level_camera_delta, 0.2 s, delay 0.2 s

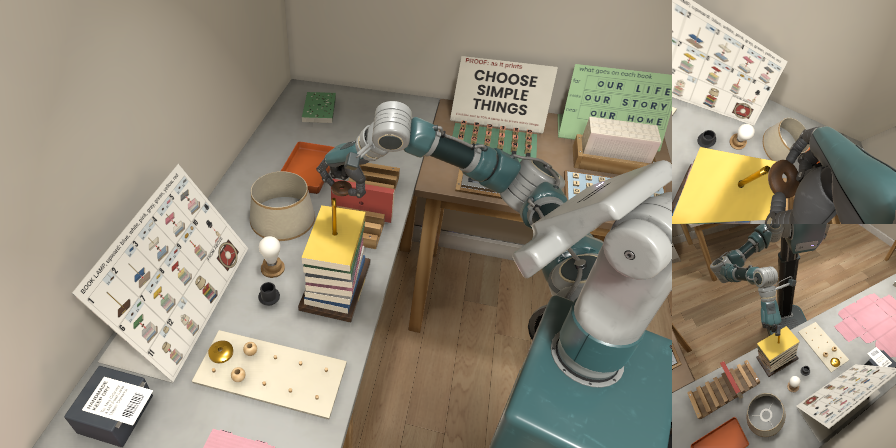R 2 743 881, 0 100 0, -81 0 59, 24, tips 17 20 107, 17 73 108, 7 45 65, -10 42 58, -22 41 52. Base. Camera 1054, -1 69 72, 100 1 0

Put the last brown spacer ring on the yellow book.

R500500499500500500485t500503499i500496499m500500500r500500500l501500500 B506476500
